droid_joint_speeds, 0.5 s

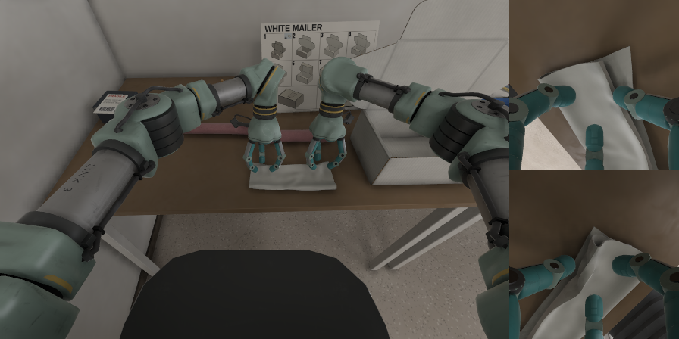R joints 84 27 -90 69 137 -120 -102, 546 -197 38, -27 0 -96, -96 -7 27, 40, tips 0 -28 147, 24 14 146, -25 14 146. L joints 84 -1 -89 52 -123 119 17, 534 -25 40, -28 1 -96, 96 7 -28, 40, tips 0 28 147, 24 -14 146, -24 -14 147. Torso joints 305. Base. Head 0 50. Camera 105 -1 535, 64 0 -77, 0 -100 0

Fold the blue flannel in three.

[0.06, 0.01, -0.01, 0.04, 0.07, -0.04, 0.05, 0.72, 0.000, 0.000, 0.000, 0.000, 0.000, 0.000, 0.000, 0.000, 0.000, 0.05, 0.02, 0.00, 0.05, 0.02, 0.04, 0.01, 0.72, 0.000, 0.000, 0.000, 0.000, 0.000, 0.000, 0.000, 0.000, 0.000, 0.000, 0.000, 0.000, 0.000, 0.00, 0.00]
